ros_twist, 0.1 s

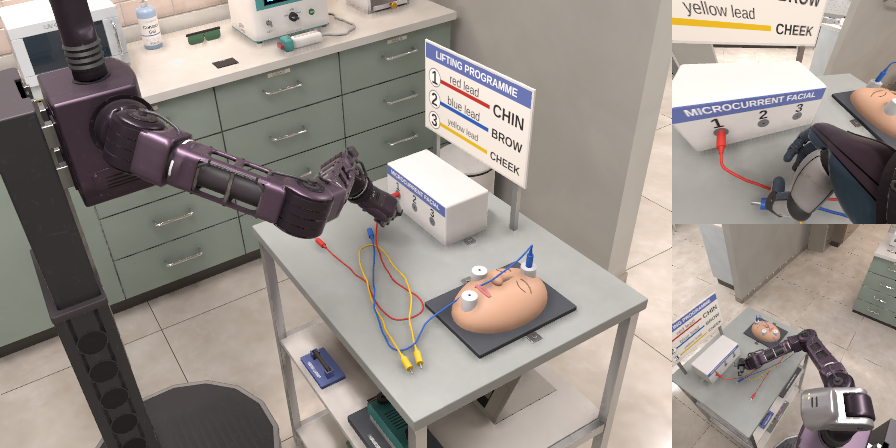R 557 -153 61, 17 48 -86, 72 -66 -22, 12, tips 14 22 90, 14 57 92, 5 36 63, -8 34 55, -18 33 50. Base. Camera -94 -1254 938, 36 74 -57, 87 -48 -8

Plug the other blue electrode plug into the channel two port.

twist: {linear: {x: -0.065, y: -0.040, z: -0.051}, angular: {x: -0.38, y: -0.32, z: 0.88}}
gripper: {position: 0.012}
thumb: {thumb_x: 0.000, thumb_y: 0.000, thumb_z: 0.000}
index: {index_x: 0.000, index_y: 0.000, index_z: 0.000}
middle: {middle_x: 0.000, middle_y: 0.000, middle_z: 0.000}
ring: {ring_x: 0.000, ring_y: 0.000, ring_z: 0.000}
little: {little_x: 0.000, little_y: 0.000, little_z: 0.000}
cmd_vel: {linear: {x: 0.000, y: 0.000}, angular: {z: 0.00}}
